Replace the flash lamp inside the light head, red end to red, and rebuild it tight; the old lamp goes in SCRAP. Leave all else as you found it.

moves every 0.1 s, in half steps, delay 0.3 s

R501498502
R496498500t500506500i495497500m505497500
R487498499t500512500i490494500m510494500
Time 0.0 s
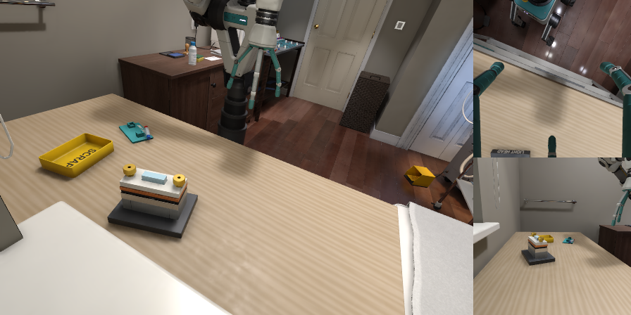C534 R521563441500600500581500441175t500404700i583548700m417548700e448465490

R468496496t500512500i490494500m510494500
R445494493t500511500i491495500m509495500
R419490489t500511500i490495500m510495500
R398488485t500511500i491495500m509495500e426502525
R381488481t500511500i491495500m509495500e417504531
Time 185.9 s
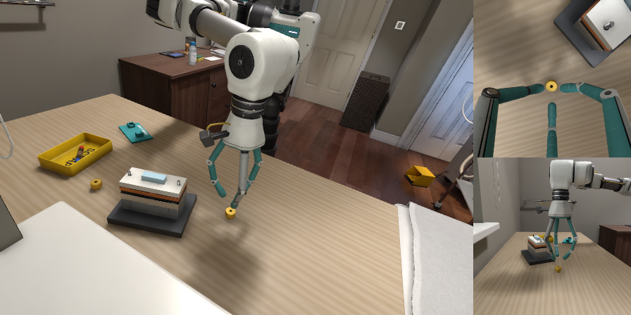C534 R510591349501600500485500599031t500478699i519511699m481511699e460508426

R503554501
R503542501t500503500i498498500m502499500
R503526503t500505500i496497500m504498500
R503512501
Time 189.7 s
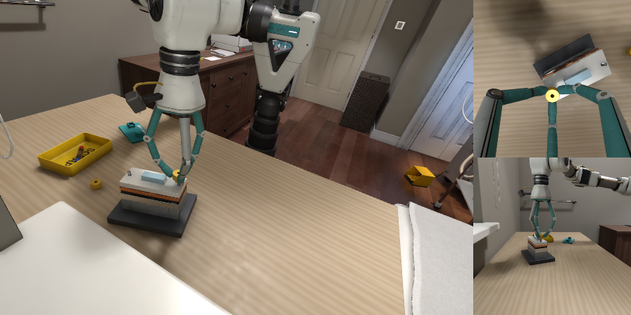C534 R481577346499600500460500592018t500485699i513508699m486509699e449503433

R503500501
hold
hold
R503500501500506500500
R503500501500514500500
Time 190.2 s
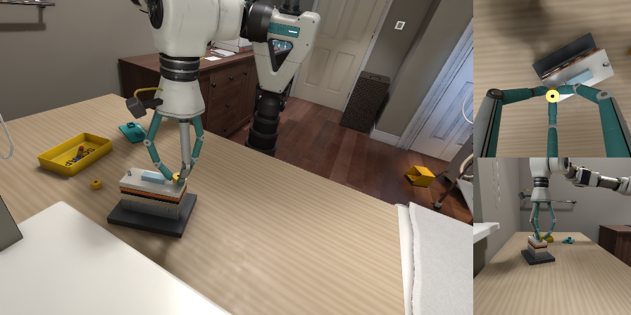C534 R481578346500600500460500592018t500485698i513508699m486509699e449503433

R503500501500534500500
R503500501500556500500
R503500501500586500500e504496498
R503500501500614500500
R503500501500632500500e507488497
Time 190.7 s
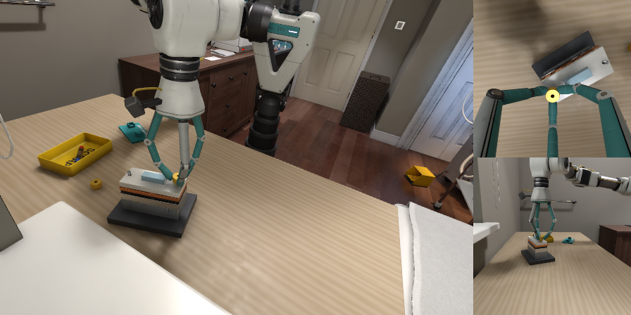C534 R481578346500600500466500594018t500485698i514508699m487509699e449503433

R503500501500642500500
R503498501500644500500e506488500
R503500501500646500500
R503500501500646500500e504490500
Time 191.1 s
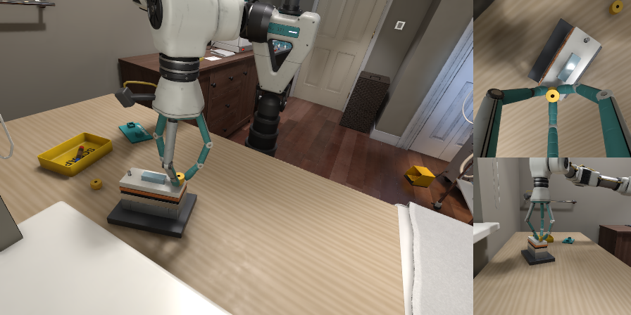C534 R481578346500600500520500598018t500485698i514508699m487509699e449502433

R503500501500646500500
R503500501500644500500i475488489m522485490e508484499
R503500503500644500500
R503498503500644500500
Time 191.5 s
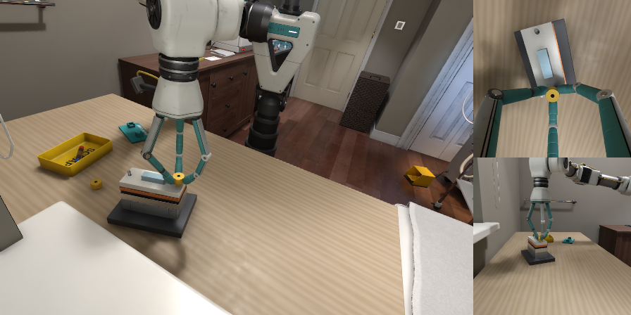C534 R481578346500600500584500554018t500485698i514507699m487509698e450500433

R503500503500644500500e508484499
R503500501500644500500
R504498500500644500500
R504500500500646500500e512484497
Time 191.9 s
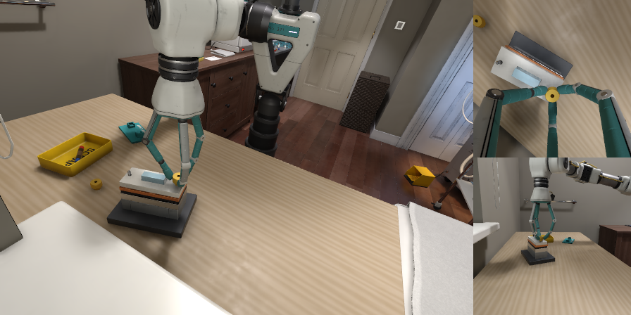C534 R481578346500600500597500477018t500485698i514508699m487508698e451497433

R504500500500646500500
R503498501500646500500e514476498
R503498501500644500500
R503498501500644500500
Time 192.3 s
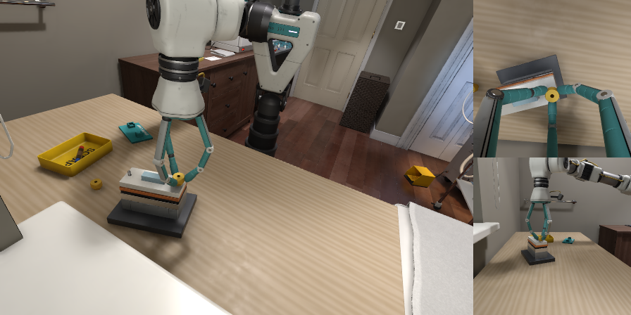C534 R481578346500600500551500414018t500485698i513508699m486508698e452494433

R504498500500644500500e520478496
R504500500500644500500
R504498500500644500500
R504500500500644500500e524482494
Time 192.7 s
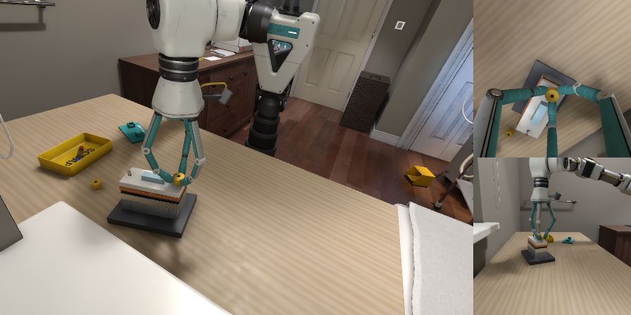C534 R481578346500600500474500403018t500485698i513508699m486508698e454490433

R503500501500644500500t500516495i477486490
R504498500500644500500e526478494
R504498500500644500500
R504498500500646500500e533478490
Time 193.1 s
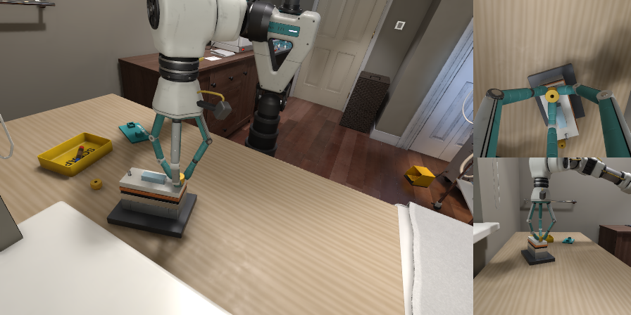C534 R481579346500600500413500451018t500485698i513508699m486508699e457486433

R504498500500638500500
R503500501500600500500
R503498501500558500500
hold
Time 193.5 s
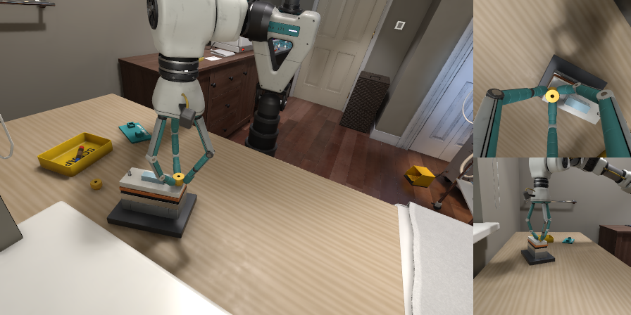C534 R481579346500600500404500528018t500485698i513508699m486509699e461481433

hold
hold
hold
hold
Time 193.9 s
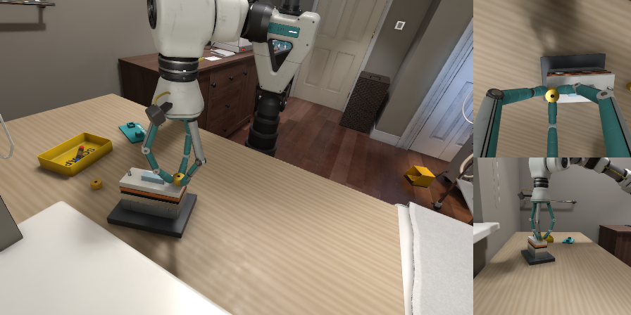C534 R481579346500600500425500566018t500485698i514508699m487509699e463479433

R504500500500496500500t500508498i488493496m512492496
R504500500500490500500t500499500i500500501m500500501
R504498500500478500500i501500500m499500500
R503500501500460500500t500498500i501500500m499500500
R503500501500428500500t500498500i501500499m499501499e488518498
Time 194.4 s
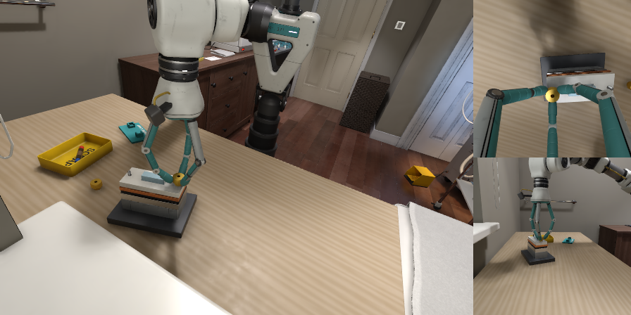C534 R481579346500600500425500566019t500485699i514508699m486509699e464479433

R501498502500396500500t500498500i501500499
R503496501498374501500
R501496502498366501500e473530498
R501498502500362500500
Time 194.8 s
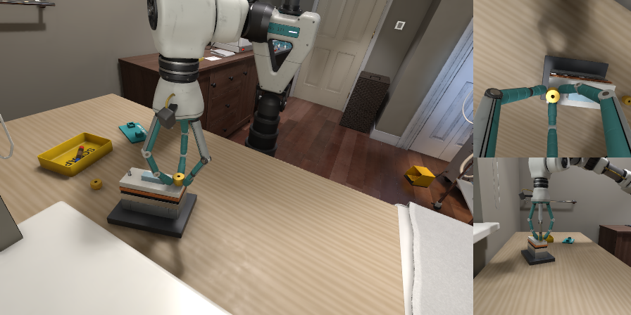C534 R481579346500600500411500545024t500482699i516510699m484510699e462480433

R502498504500360500500e481532497
R503498503500360500500
R501498502500360500500i501500500e484530498
R503496501500360500500t500499500m500499500
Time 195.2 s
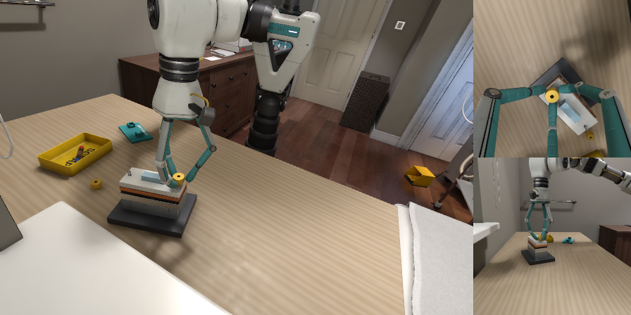C534 R481579346500600500404500473026t500482699i517510699m483511699e458484433

R503496501500360500500t500498500m499500500e487530499
R503498501500360500500t500498501i501501501m499500501
R501498502500358500500m499500501e489524500
R503498501500358500500
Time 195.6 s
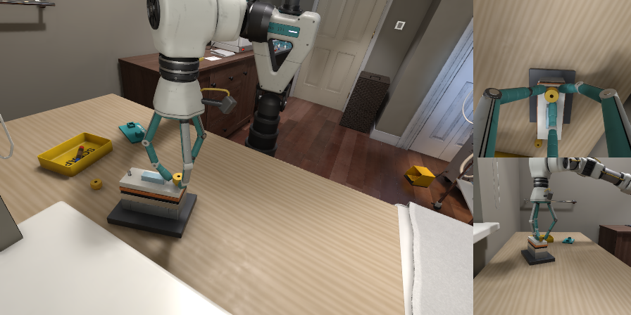C534 R481578346500600500451500413026t500481699i517510699m483510699e455488433

R503498503500360500500m499500500
R503498501500360500500e493524499
R501498502500360500500
R501496502498360501500
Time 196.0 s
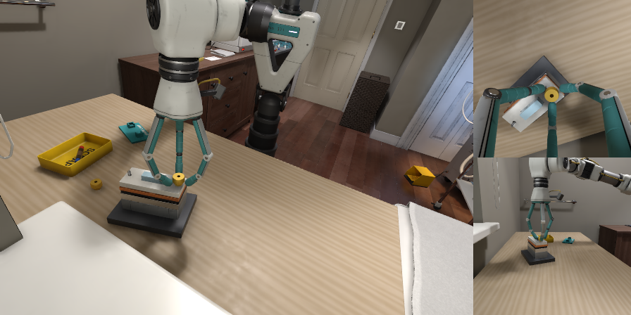C534 R481578346500600500526500404029t500479700i518511700m482511700e453492433

R503498501500360500500e497522497
R503498501500360500500
R503496501500358500500
R503498503498358501500e496520495
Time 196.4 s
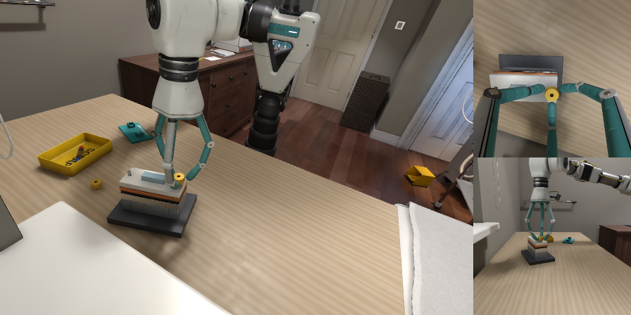C534 R481578346500600500586500450030t500479700i518511700m481511699e451495433

R503498503498358501500
R503498501498360501500e497514499
R503498501500360500500
R503498501500360500500
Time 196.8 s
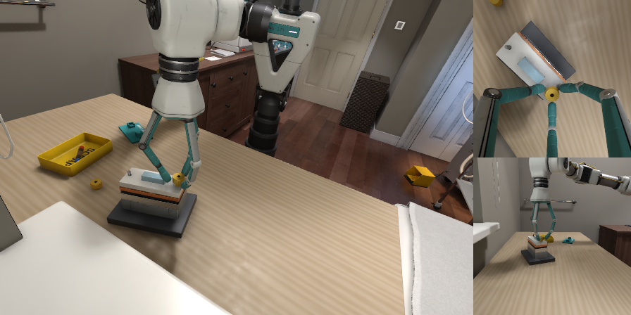C534 R481579346500600500597500525030t500479700i518511700m481511699e450499433

R503498501500360500500e502514495
R501496502500360500500
R503496501498362501500t500503500i497498500m502499500
R503498503498382501500t500505500i495497500m504497500
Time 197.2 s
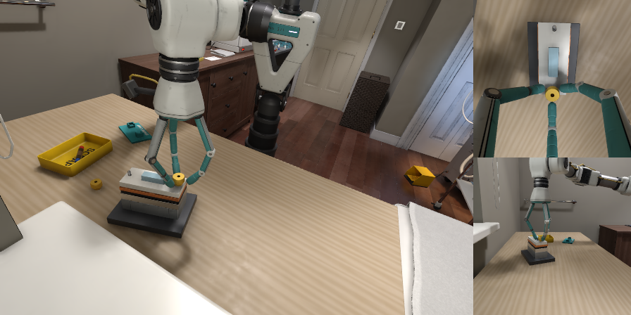C534 R481579346500600500551500586030t500479700i518511700m481511699e449501433

R503498503500408500500t500505500e501510497
R503498501500438500500t500505500i500499500m504498500
R503498501500462500500t500504498i495497498m505498498
R503498501500484500500t500511496i485491494m514493495
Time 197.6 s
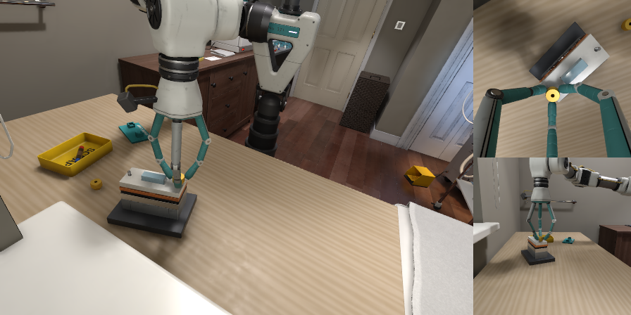C534 R481578346500600500482500598023t500483700i516510700m484509700e449503433

R502498504500504500500t500517493i476486489m523488490
R503496503500530500500t500519493i475485489m525488489
R503496503501554502500i476485490m524488490
R503496503501586502500e507494497
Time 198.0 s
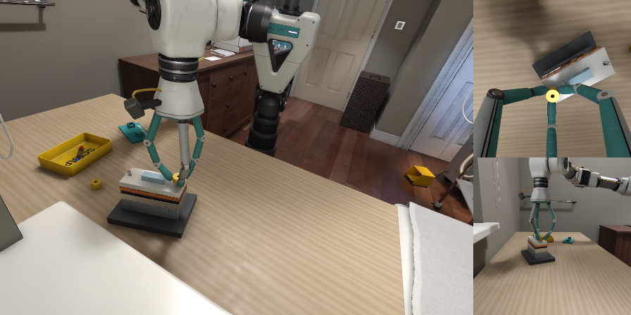C534 R481579346501600500462500592019t500485699i514509699m485508699e449503433

R503496501501614502500i475487489
R503496501500632500500e506488500
R503496503500640500500
R503496503500644500500e504490500
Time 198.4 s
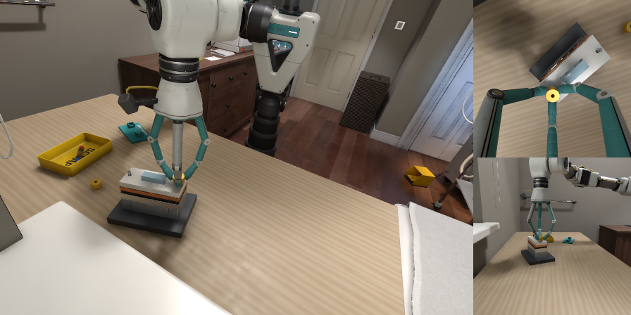C534 R481579346500600500494500600018t500485699i515508699m487508699e449503433

R503496503500644500500
R503496503500644500500e507486497
R503496503500644500500
R505496502500644500500e508484499
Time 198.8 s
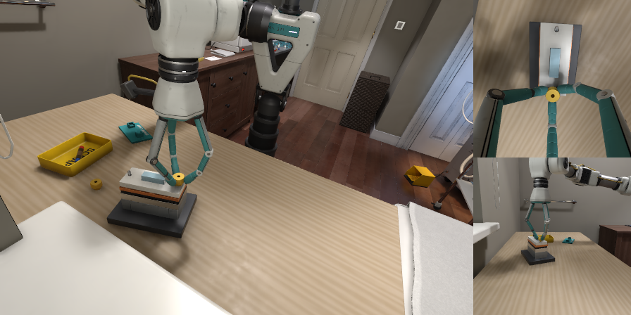C534 R481579346500600500565500576018t500485699i515508699m487508699e449501433

R505496502500644500500
R505496502500644500500e511484495
R505496502500646500500
R504496500500646500500i475488489m522487490
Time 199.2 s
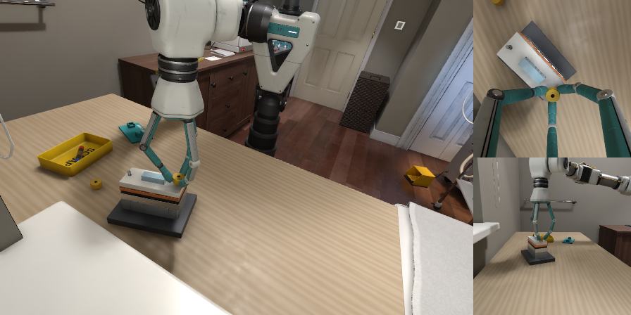C534 R481579346500600500600500507018t500485699i514508699m486508699e450498433

R504496500500644500500e512486497
R504496500500644500500
R504496500500644500500e517478495
R504496500500644500500
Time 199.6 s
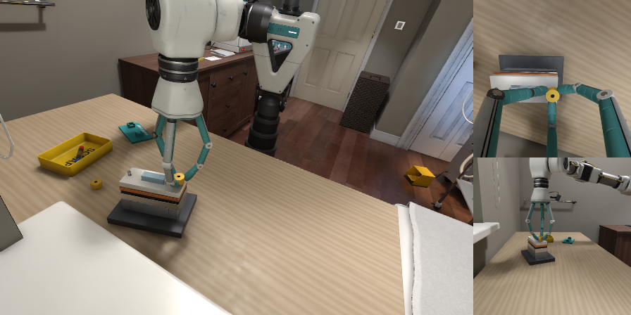C534 R481579346500600500574500433018t500485699i514508699m486508699e451496433

R504496498500644500500
R504496498500644500500e516484496
R504496498500646500500i476488490m524488490
R502496499500646500500e522476495
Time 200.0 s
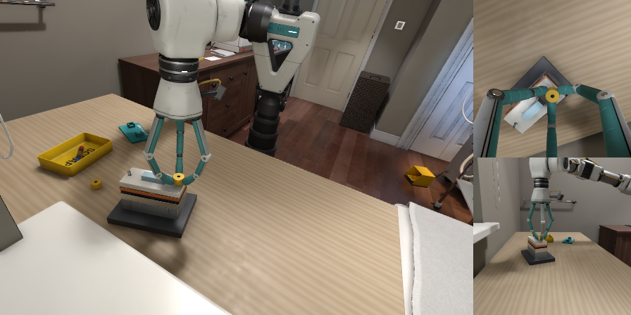C534 R481579346500600500504500400018t500485699i513508699m486507699e453492433

R502496499498646501500
R502496499498644501500
R502496499498644501500e521478498
R502496499500644500500
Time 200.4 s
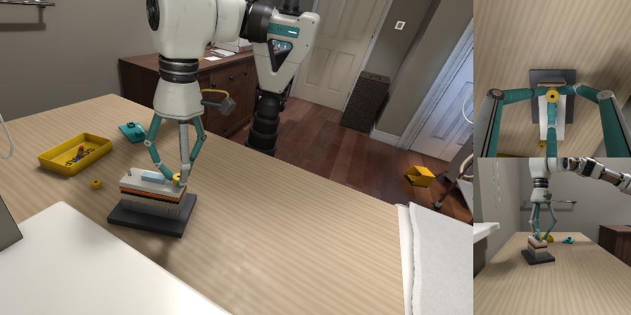C534 R481579346501600501431501428018t500485699i513509699m485507699e455489433

R502496499500644500500e526478495
R501496502500644500500t500517494i477486490m525488490
R501496502500638500500e531478491
R501496502501600502500
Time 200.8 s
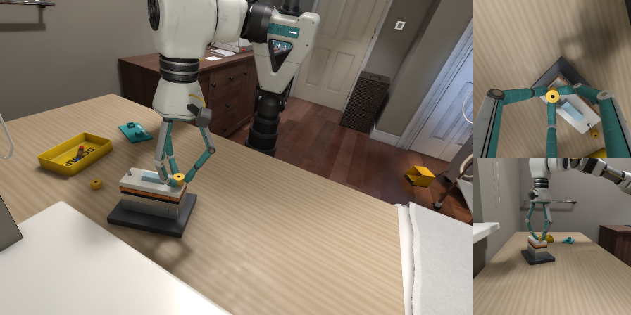C534 R481579346500600500400500499018t500486698i513509699m485508699e458484433

R501496502501558502500
hold
R501496502
hold
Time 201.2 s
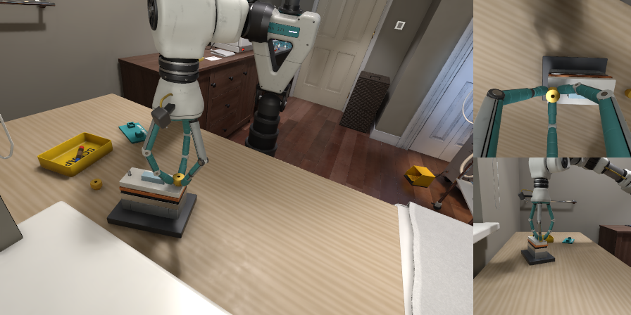C534 R481579346500600500422500562018t500486698i514508699m486508699e463480433

hold
R501496502500496500500t500509497i487494495m512493495
R501496502500490500500t500501500i500500501m501500500
R501496502500478500500t500499500i501500500m499501500
R503496501500460500500t500499500i502500500m499501500
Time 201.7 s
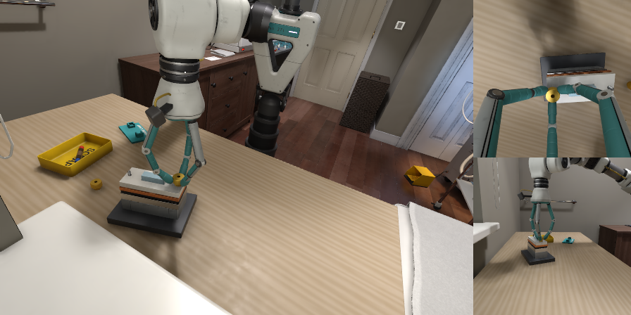C534 R481579346500600500426500567018t500486699i514508699m486508699e464479433

R503498503500428500500t500498499i502501499
R503498503500398500500i502501500m499501500e481526497
R503498503500376500500t500499500
R503498501500366500500e480532498
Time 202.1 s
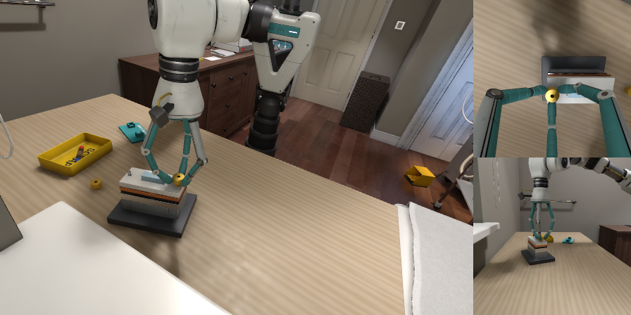C534 R481579346500600500419500559023t500483699i515509699m484509699e462480433

R503500501500362500500t500499501
R503498501500360500500t500498500i501501500m499501500e480530500
R501498502500360500500t500498500
R503496501500358500500e486530497
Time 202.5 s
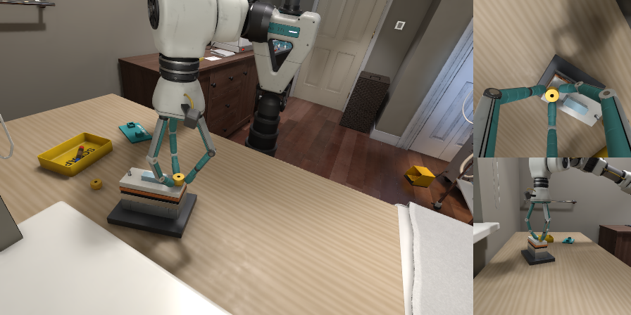C534 R481579346500600500400500501026t500481699i517510699m483510699e459483433

R503496501500358500500
R503498503500360500500e485530500
R503498503500360500500
R503500501500360500500e490526498
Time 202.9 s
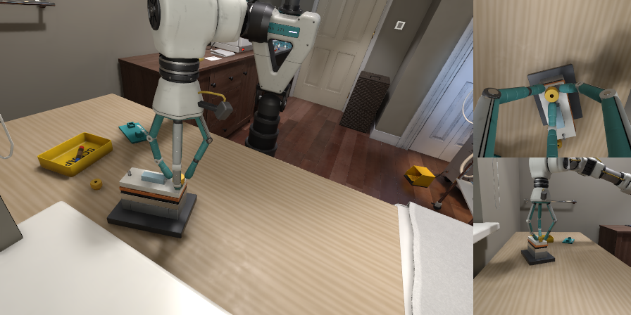C534 R481579346500600500428500431029t500479699i518511699m482511699e455488433

R503496501500360500500t500499501
R503498501500360500500e494524496
R503498501500360500500
R503498501500358500500e496524495
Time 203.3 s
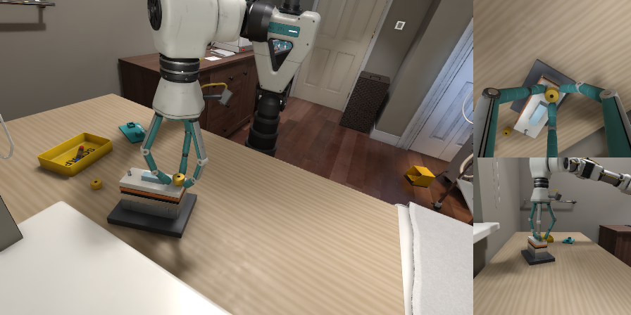C534 R481579346500600500497500400029t500479699i518511699m482511699e453492433

R503496501500358500500
R503496503500358500500e495524498
R501498502500360500500
R503498501500360500500e497520499
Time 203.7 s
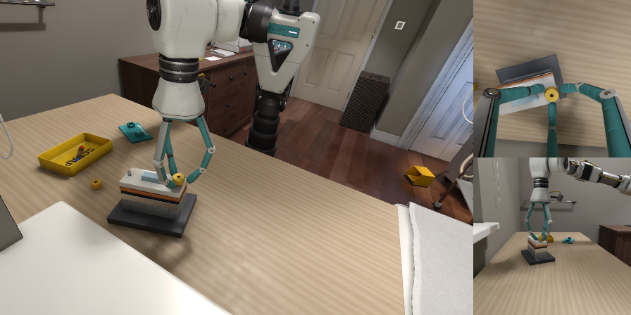C534 R481579346500600500568500427030t500478700i518511699m482511699e451495433

R503498501500360500500
R503498501498360501500e497514499
R503498501498360501500
R503498501498360501500
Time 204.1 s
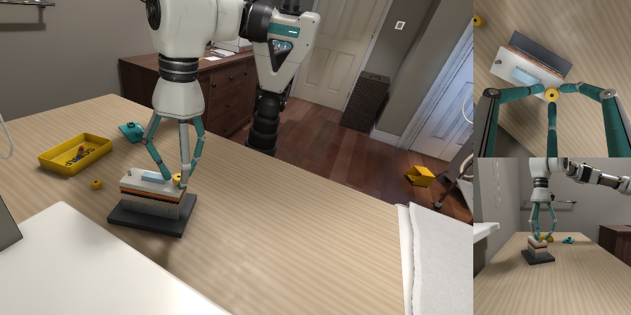C534 R481579346500600500600500496030t500478700i518511699m482511699e450498433

R503498503500358500500e500516496
R503498503500358500500
R503496501500358500500
R503496501498364501500t500504500i498499500m502499500e500514496
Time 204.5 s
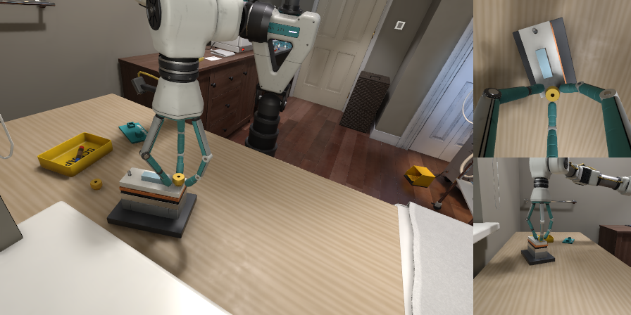C534 R481579346500600500574500567030t500478700i518511699m482511699e449501433

R503498501498384501500t500506500i496498500m504497500
R501498502498408501500t500506500i496498500
R502498504500438500500t500506500i500499500m504498500
R503498501500462500500t500504498i496497498m505498498
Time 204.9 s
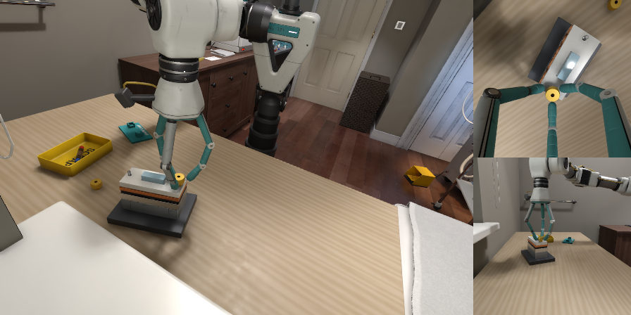C534 R481579346500600500505500600029t500479700i518511699m482511699e449503433

R503498501500484500500t500511496i487492495m514493495
R503498503501504502500t500518492i479487491m523488490
R503496503500530500500t500519492i477486490m525487489e504496498
R503496503500554500500t500519493
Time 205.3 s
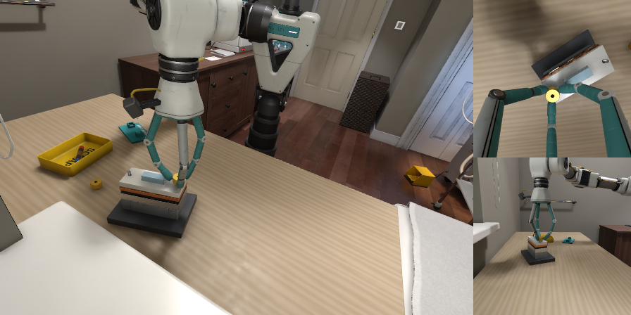C534 R481579346500600500464500593021t500484700i516509699m484508700e448504433

R502496504500586500500t500518494i477488491
R502496504500614500500t500512496i483493494m516490494e504494498
R502496504500632500500t500514495i481492493m518488493
R503496503500640500500t500517495i478490492m520487492e507486497
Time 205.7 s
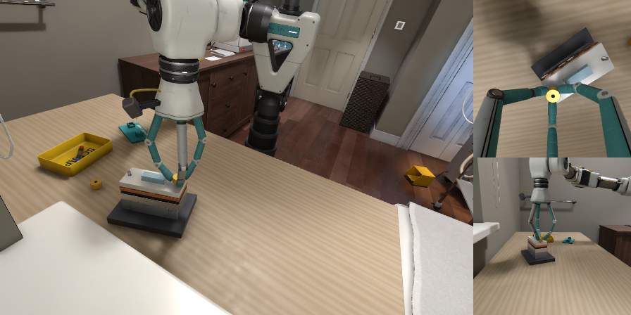C534 R481579346500600500474500597018t500486698i515508699m487509699e449504433

R503496503500644500500t500519494i476489491m523486490
R503496503500644500500e510486493
R503496503500644500500t500517494i479490492m521488491
R505496502500644500500t500519493i477489491m524487490e511484495
